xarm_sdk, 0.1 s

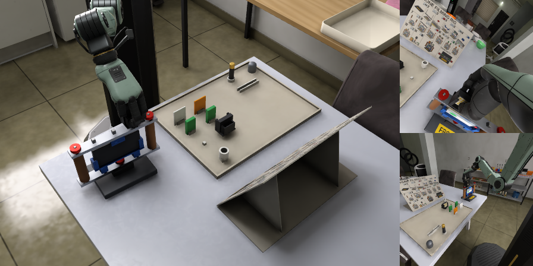R 594 111 985, -2 1 -100, 83 55 -2, 25, tips 19 34 148, 31 78 150, 7 78 149, -13 52 68. Base. Camera 1455 265 1778, -70 3 -71, 4 100 1
arm.set_servo_cartesian([593.6, 110.6, 985.0, -179.1, -1.0, 123.4])
arm.set_gripper_position(188)
arm.move_thumb(19.0, 33.5, 147.9)
arm.move_index(31.1, 77.9, 149.7)
arm.move_middle(7.4, 78.3, 149.3)
arm.move_ring(-13.5, 51.9, 67.8)
base.move(0.0, 0.0, 0.0)

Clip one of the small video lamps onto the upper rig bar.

arm.set_servo_cartesian([593.1, 110.5, 970.1, -178.7, -1.2, 123.4])
arm.set_gripper_position(80)
arm.move_thumb(22.9, 65.8, 136.9)
arm.move_index(28.6, 61.6, 144.8)
arm.move_middle(7.2, 62.7, 143.5)
arm.move_ring(-13.5, 52.0, 67.9)
base.move(0.2, 0.0, 0.0)
